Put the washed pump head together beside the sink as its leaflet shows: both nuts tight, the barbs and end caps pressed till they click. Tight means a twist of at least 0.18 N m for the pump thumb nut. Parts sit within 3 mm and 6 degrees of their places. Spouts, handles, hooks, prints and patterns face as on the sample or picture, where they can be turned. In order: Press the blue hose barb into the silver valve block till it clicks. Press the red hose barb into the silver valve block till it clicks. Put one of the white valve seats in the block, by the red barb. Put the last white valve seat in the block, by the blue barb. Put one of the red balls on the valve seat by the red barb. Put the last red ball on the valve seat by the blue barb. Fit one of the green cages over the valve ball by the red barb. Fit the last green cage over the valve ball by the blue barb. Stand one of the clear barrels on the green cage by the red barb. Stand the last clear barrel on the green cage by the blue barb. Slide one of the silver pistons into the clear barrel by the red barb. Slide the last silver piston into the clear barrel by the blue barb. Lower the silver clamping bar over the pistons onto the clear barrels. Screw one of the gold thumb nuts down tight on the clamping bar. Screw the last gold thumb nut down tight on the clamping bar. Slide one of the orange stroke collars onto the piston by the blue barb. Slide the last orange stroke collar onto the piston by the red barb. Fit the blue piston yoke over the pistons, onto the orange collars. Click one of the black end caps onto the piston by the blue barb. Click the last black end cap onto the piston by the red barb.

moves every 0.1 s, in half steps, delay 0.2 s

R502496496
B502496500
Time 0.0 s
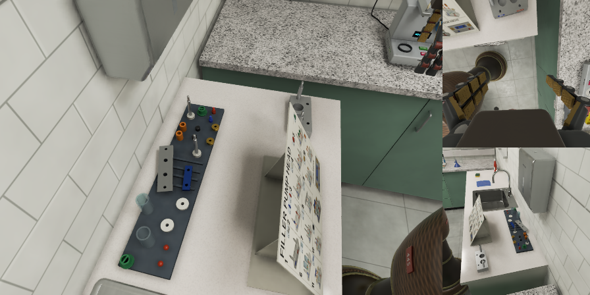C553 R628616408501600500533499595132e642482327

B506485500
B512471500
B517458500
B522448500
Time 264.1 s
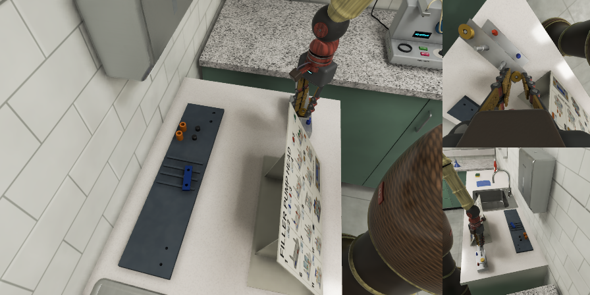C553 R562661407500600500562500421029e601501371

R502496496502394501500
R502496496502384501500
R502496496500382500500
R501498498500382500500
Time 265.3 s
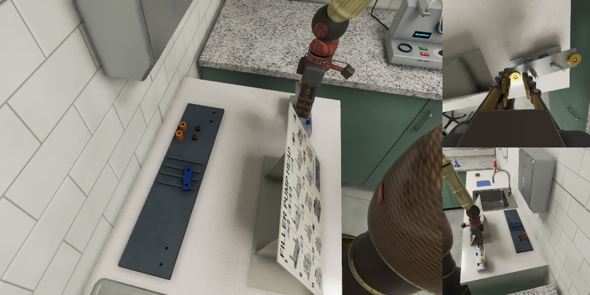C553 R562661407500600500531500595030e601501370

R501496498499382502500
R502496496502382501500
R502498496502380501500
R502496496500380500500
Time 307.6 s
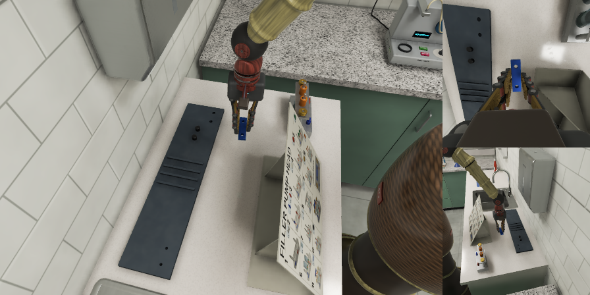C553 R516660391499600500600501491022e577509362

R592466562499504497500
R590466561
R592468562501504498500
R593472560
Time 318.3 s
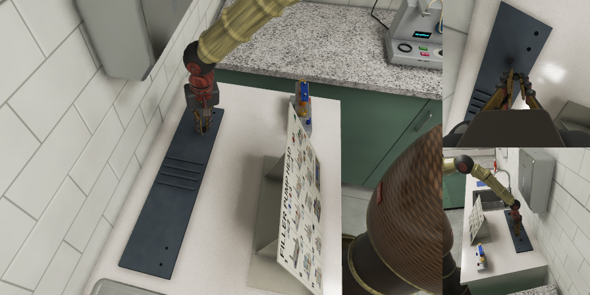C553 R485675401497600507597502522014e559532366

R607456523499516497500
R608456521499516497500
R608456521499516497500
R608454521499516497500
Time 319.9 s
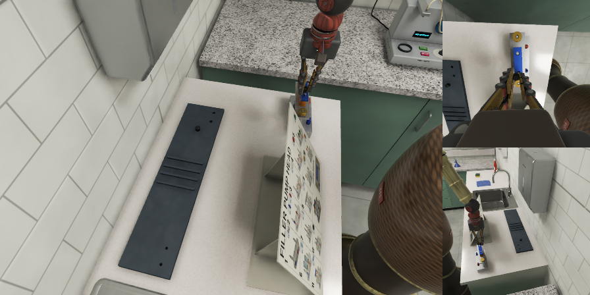C553 R563648417500600507599501485014e606494368

hold
hold
hold
hold
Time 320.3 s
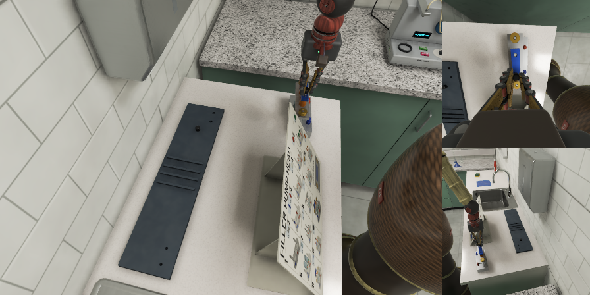C553 R564649417501600507599500485014e606494369

hold
R500498496
hold
hold
hold
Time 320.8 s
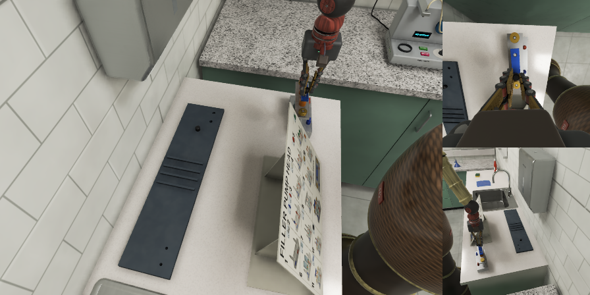C553 R563649417501600507599500485014e606494369

hold
R502500496
R503504495
R503508495
R502508496
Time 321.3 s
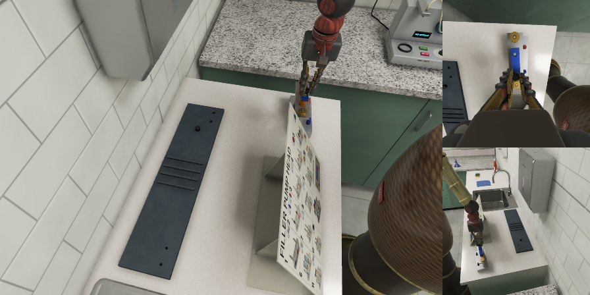C553 R564649417501600507599500485014e606494369

R501508498
R503508499
R504508497
R502506496
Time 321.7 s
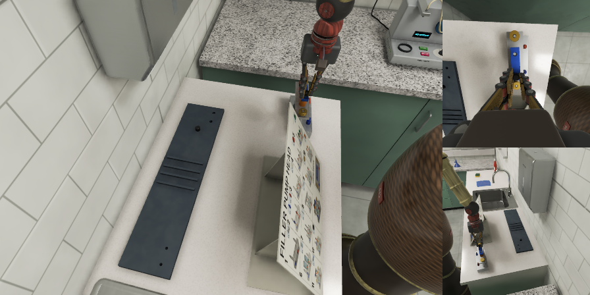C553 R563652417501600507599500485014e605496370

R502502496
R502496496
hold
hold
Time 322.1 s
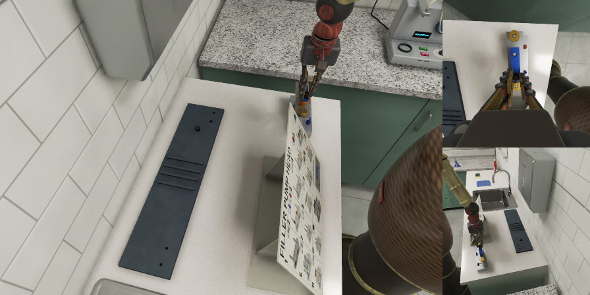C553 R564652417501600507599500486014e604496370

hold
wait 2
R502504496
R502512496
R503518495
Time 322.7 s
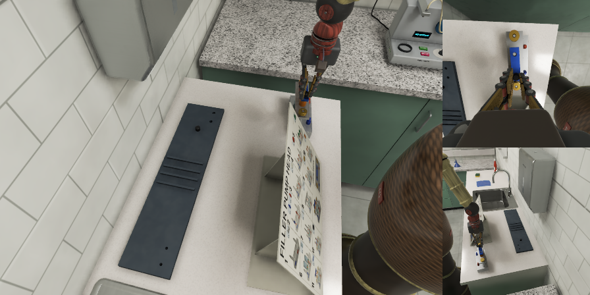C553 R564652417501600507599500485014e604496370

R504526496
R504530496
R504532496
hold
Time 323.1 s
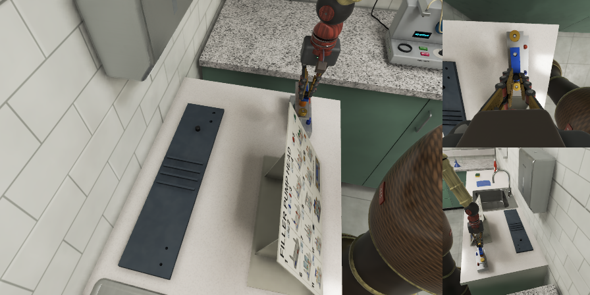C553 R563653417500600508599501486014e604497371

hold
R504520496
R504510496
R504502497
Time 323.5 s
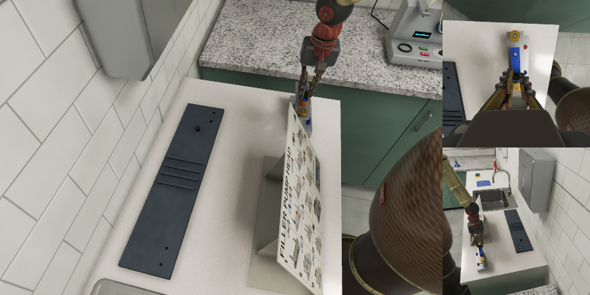C553 R563653417501600508599501486014e603497371

R504498497
R504496497
hold
hold
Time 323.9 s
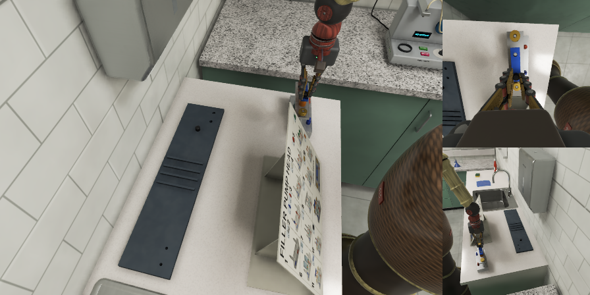C553 R563653417501600507599500486014e604497371

R502496496
R502496496500500500510
R502496496500500500506
hold
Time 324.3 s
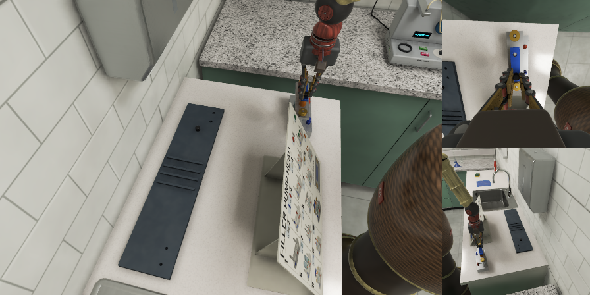C553 R563653417501600507599500485014e604496370

hold
hold
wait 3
R501482498
R497470496
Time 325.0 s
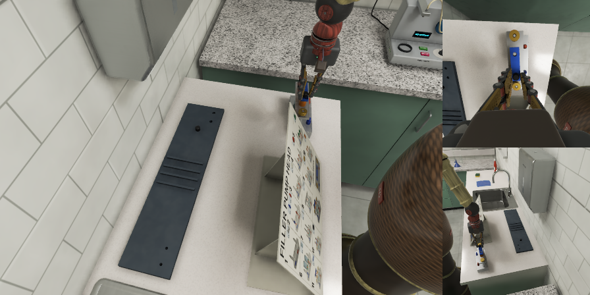C553 R563653417501600507599500485020e604496370

R479464496502498501500
R457472492504496502508
R425488494504490504500
R403508492504484504500
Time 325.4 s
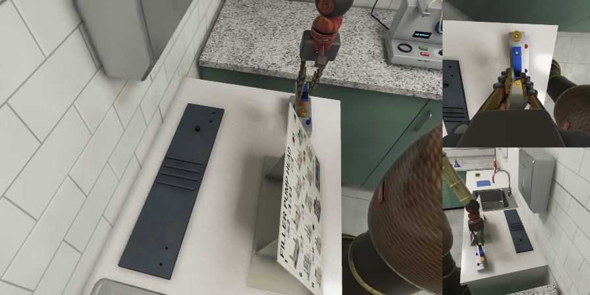C553 R561648416500600507599501486020e605494368

R393522491504480506500
R391528490504480506500
R394530487504480506500
R394532487502480505500
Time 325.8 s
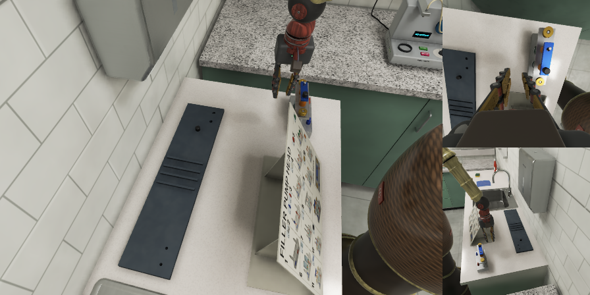C553 R541650415497599510600504497028e597498368

R394534487501480503500
R394536489499480502500
R394536489501478503500
R394536489500478504500
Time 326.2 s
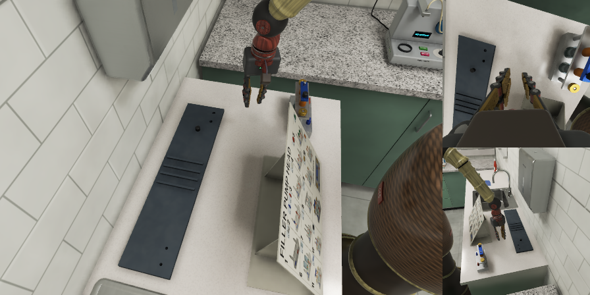C553 R520657413494599510599505511028e584507369

R394536487500478504500
R396538488501480503500
R401538488501480503500
R409538490501482503500
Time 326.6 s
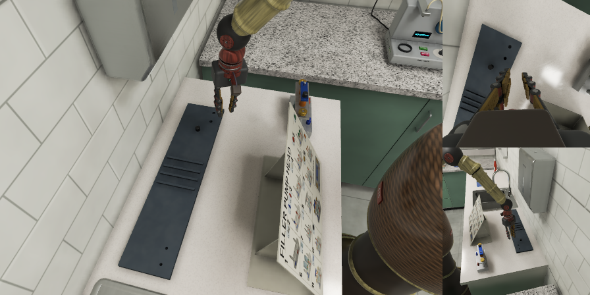C553 R498665410492599509597505526028e571519369

R426534492501486503500
R445530495499492502500
R468524497
R487518500
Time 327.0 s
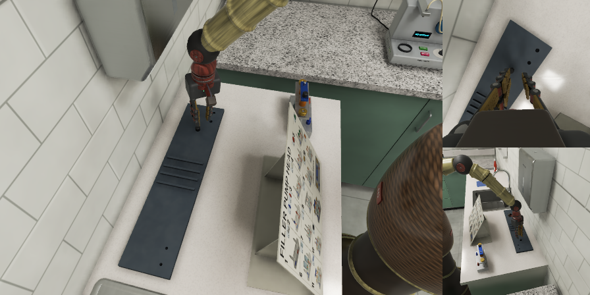C553 R480673408491599509593505536028e560533369

R497508501
hold
hold
hold
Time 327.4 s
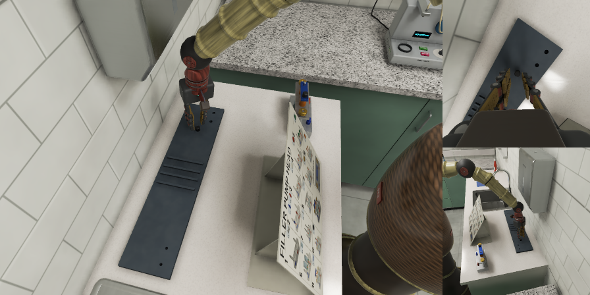C553 R477677408491599508593505536028e557539369

hold
hold
R504496502
R504496502
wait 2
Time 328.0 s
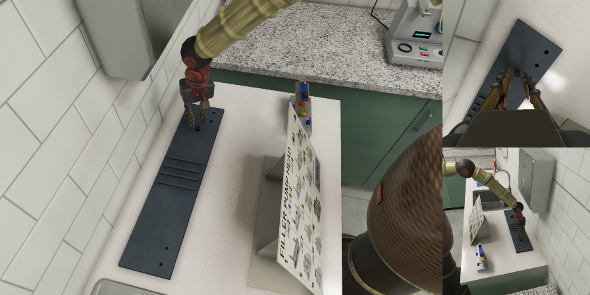C553 R477677408491599508593506536028e557539369

R502504501500504496500
R502514501498506490500
R503524499496508489500
R503528499497506492500
R503522499
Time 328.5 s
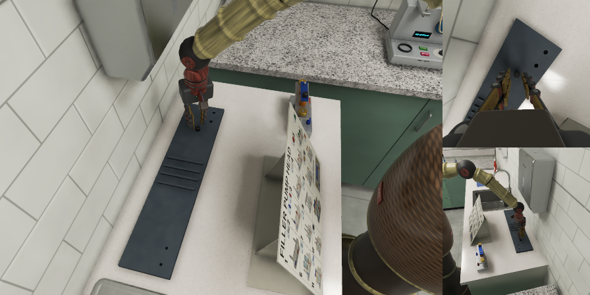C553 R477678408494600508594503534028e555541370

R503512499
R503504499
hold
hold
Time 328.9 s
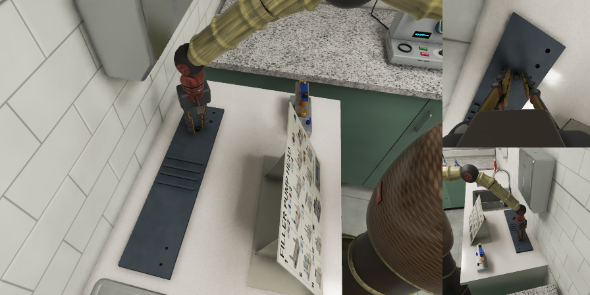C553 R477684408498600507595500532028e553547370

R502496501500500500479
hold
R503496499
hold
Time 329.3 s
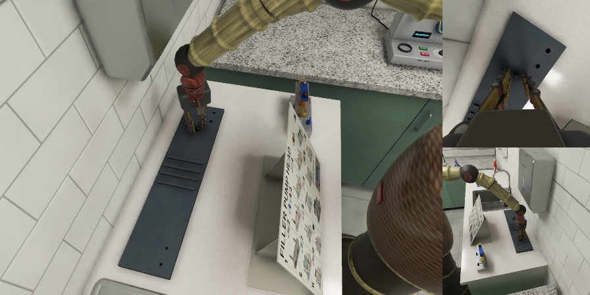C553 R477684408498600507595500532028e553547370

hold
hold
hold
hold
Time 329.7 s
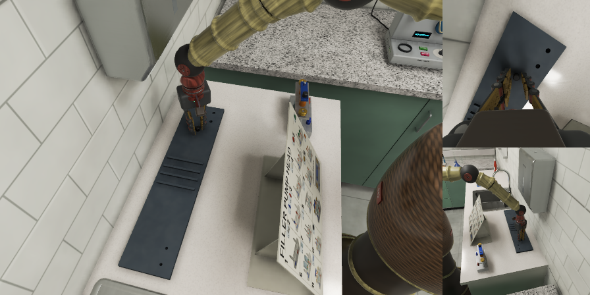C553 R477684408498600507595500532022e553547370

hold
hold
hold
hold
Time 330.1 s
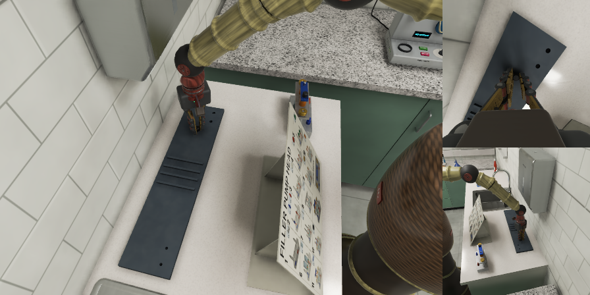C553 R477684408498600507595500532015e553547370

hold
hold
R504482500
R513468502
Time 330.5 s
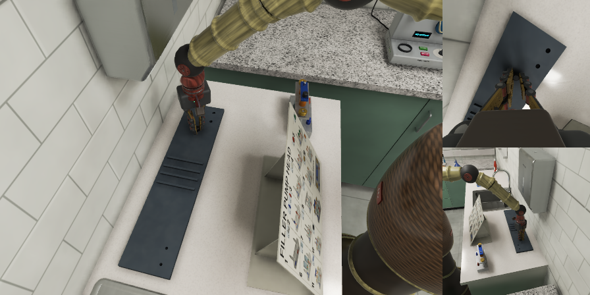C553 R477684408498600507595500532014e553547370

R537454507501504503500
R565452513499508502500
R589448520499514502500
R600448523498516499500
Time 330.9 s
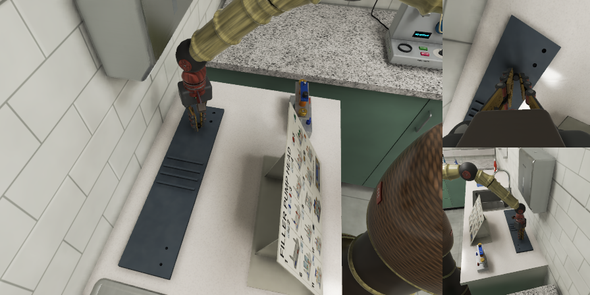C553 R479679409497600507595500531014e555542370

R606452524499518497500
R605454523500518496500
R605456523500518496500
R606456524499518497500
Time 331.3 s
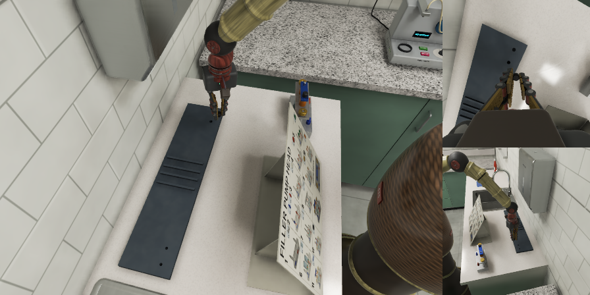C553 R501669414497600507598502520014e570523373

R607456523499518497500
R609456523499518497500
R607456523499518497500
R606456524499518497500
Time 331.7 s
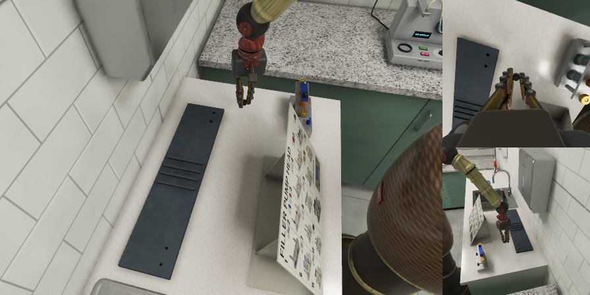C553 R522660419498600507600501507014e582511374

R607458523499518497500
R607460523501516498500
R603464523501516498500
R597468522501516498500
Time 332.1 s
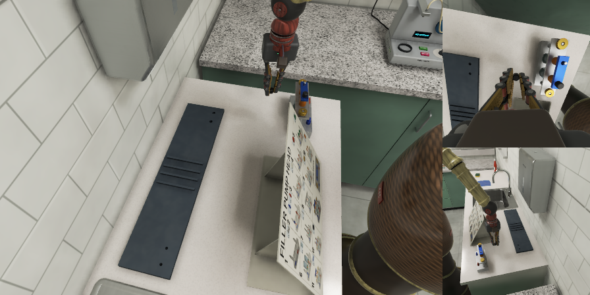C553 R540653424499600507600501497014e593504374

R583478517499512497500
R565490513499508497500
R543502508
R522508505
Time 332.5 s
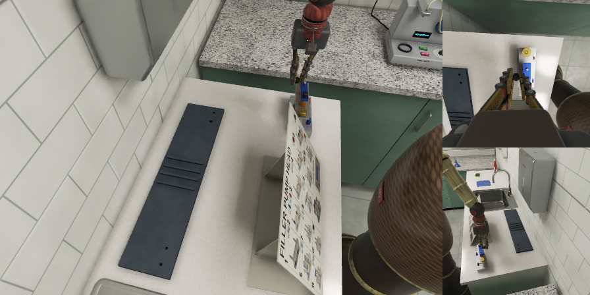C553 R559647428500600507599501486014e605497374

R511506501
hold
hold
hold
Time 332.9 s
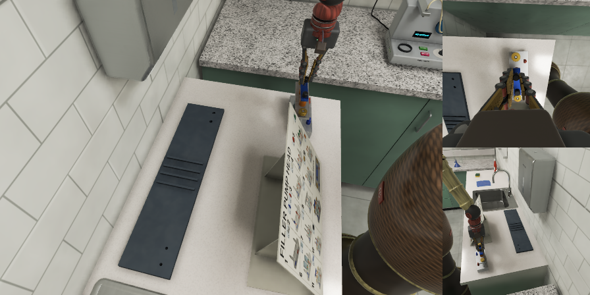C553 R565649430501600506599500485014e607497376

hold
hold
R500496496
hold
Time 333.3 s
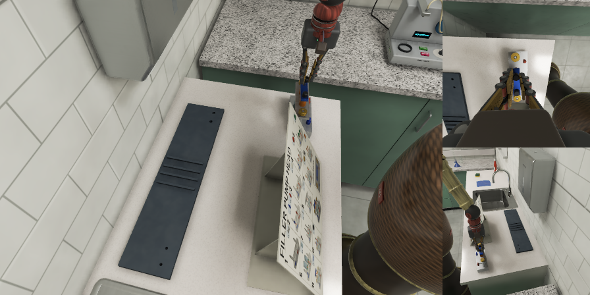C553 R566649430501600506599500485014e607497375

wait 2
R502496496
R504500497
R503504499
R503508499
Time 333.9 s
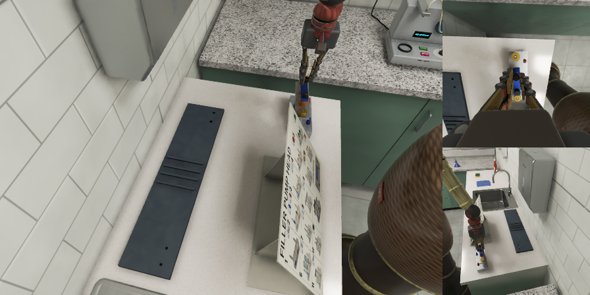C553 R565649430501600506599500485014e607497375

R501508498
R501508498
R502508496
R502508496
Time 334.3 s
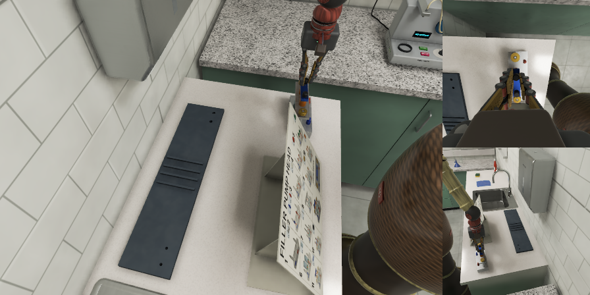C553 R566651430501600506599500485014e606498376

R502506496502500501500
R502496496500500500500
R502496496500500500500
hold
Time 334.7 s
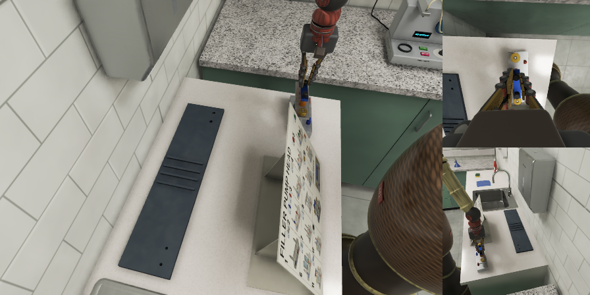C553 R565652430501600507599500485014e605499377

hold
hold
hold
R502498496
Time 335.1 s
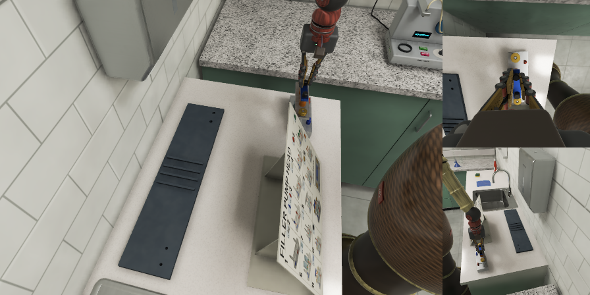C553 R565652430501600507599500485014e605499377

R502504496
R502512496
R503520495
R504526496
R504530496
R504532496
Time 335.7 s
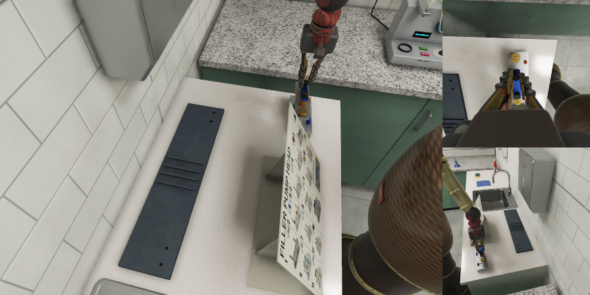C553 R565653430501600507599500485014e605500377

hold
hold
R504520496
R504510496
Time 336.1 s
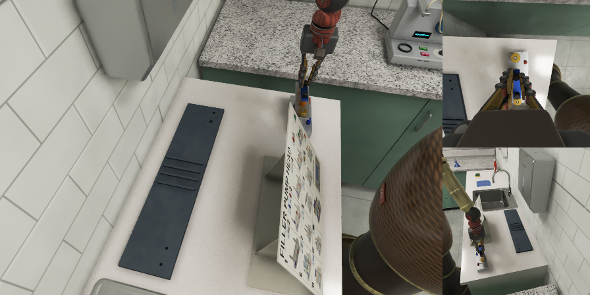C553 R565653430501600507599500485014e605500378

R503502495
R504496496
R504496496
hold
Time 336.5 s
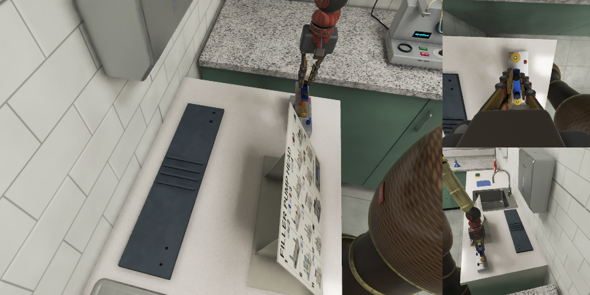C553 R565653430501600507599500485014e605500377

hold
R502494496502500501510
R502494496500500500506
hold
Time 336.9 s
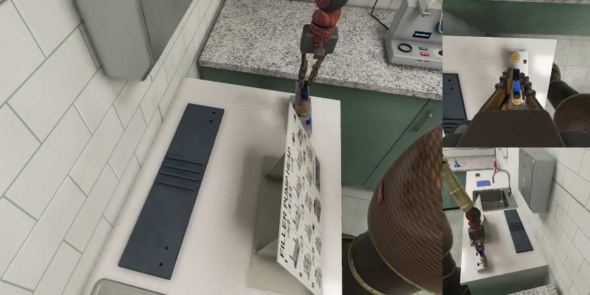C553 R565653430501600507599500485014e605499377

hold
hold
hold
hold
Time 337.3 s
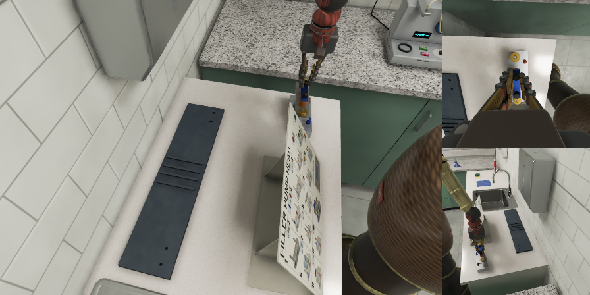C553 R566652430501600506599500485016e605499377

hold
R501484498
R501470498500500500540
R492446503
R485432508497500501500
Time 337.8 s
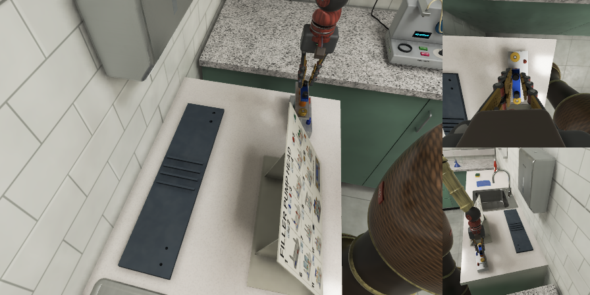C553 R566652430501600506599500485020e606499377

R471422517495500502500
R465428521491500500500
R461440523493500501500
R468454520495500502500
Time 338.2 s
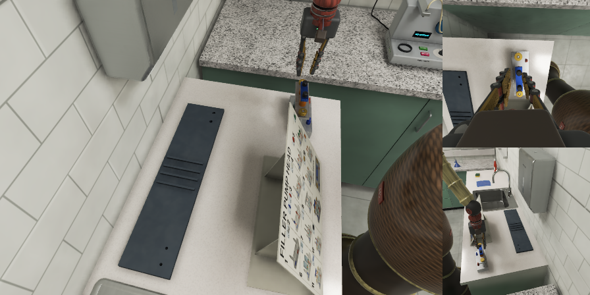C553 R563640431501600505599500485031e608494373

R478474513
R487488507497500501500
R496500500
hold
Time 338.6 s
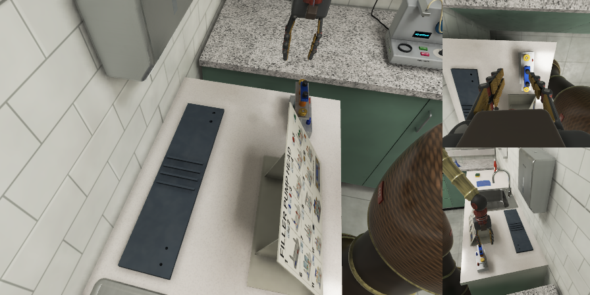C553 R555631436500600501599500485060e607494374

hold
hold
hold
hold
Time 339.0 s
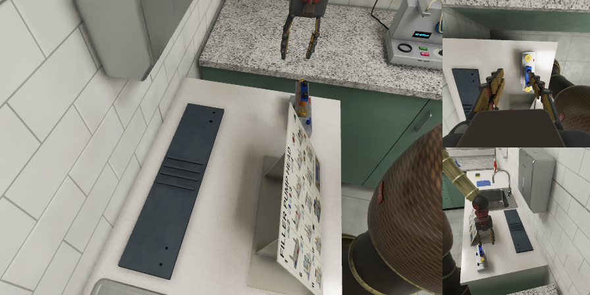C553 R555631437500600500599500485060e607494375

hold
hold
hold
hold
